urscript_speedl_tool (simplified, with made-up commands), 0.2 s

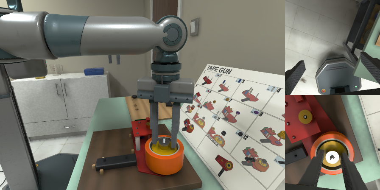R 51 233 340, 0 100 0, 93 0 -36, 39. L -227 94 1189, 0 100 0, 60 0 -80, 128. Base. Camera 334, -1 30 95, 100 3 0

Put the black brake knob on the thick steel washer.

right: speedl(in_tool([0.025, -0.017, -0.092, 0.00, 0.00, -0.04]), a=5)
right: rq_move(178)
left: speedl(in_tool([0.000, 0.000, 0.000, 0.00, 0.00, 0.00]), a=5)
left: rq_move(0)
set_base([0.000, 0.000, 0.00])
